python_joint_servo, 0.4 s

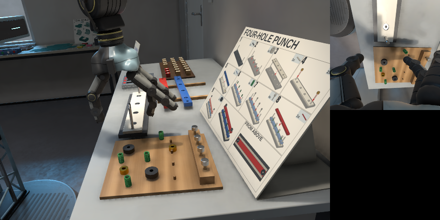R joints 14 43 -8 115 19 20 -40, 622 -202 98, 5 0 -100, 100 6 5, 112, tips 0 -72 176, 30 125 157, 0 63 178, -30 125 157. Torso joints 591. Base. Camera 768 -801 360, -7 91 -40, 100 4 -8
arm.servo_j([0.242, 0.757, -0.137, 2.007, 0.329, 0.355, -0.704])
arm.gripper.move(0.112)
arm.move_thumb(0.000, -0.072, 0.176)
arm.move_index(0.030, 0.125, 0.157)
arm.move_middle(0.000, 0.063, 0.178)
arm.move_ring(-0.030, 0.125, 0.157)
torso.move(0.591)
base.move(0.000, 0.000, 0.000)

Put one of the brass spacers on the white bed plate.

arm.servo_j([0.275, 0.751, -0.136, 1.987, 0.309, 0.380, -0.732])
arm.gripper.move(0.082)
arm.move_thumb(0.000, -0.059, 0.176)
arm.move_middle(0.000, 0.045, 0.175)
